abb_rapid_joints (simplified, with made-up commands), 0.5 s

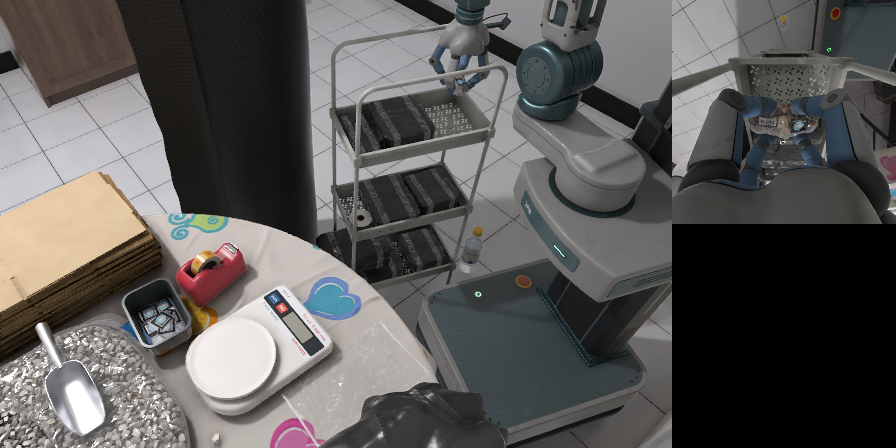R joints 81 -3 -1 137 0 44 -122, 142 -414 106, 0 0 -100, 71 70 0, 34, tips 0 -27 156, 26 0 156, 0 26 156, -26 0 155. Torso joints 515. Camera 726 522 824, -19 -62 -76, -96 29 -1
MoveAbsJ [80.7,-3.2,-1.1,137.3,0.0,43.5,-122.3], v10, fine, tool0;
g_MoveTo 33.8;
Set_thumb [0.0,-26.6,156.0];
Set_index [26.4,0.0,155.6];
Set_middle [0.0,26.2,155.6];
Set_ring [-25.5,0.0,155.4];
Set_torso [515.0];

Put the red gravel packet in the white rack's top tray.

MoveAbsJ [79.8,-3.3,8.6,142.5,0.0,28.7,-121.3], v150, fine, tool0;
g_MoveTo 19.0;
Set_thumb [0.0,-19.8,153.4];
Set_index [15.8,0.0,151.3];
Set_middle [0.0,15.6,151.4];
Set_ring [-15.9,0.0,151.3];
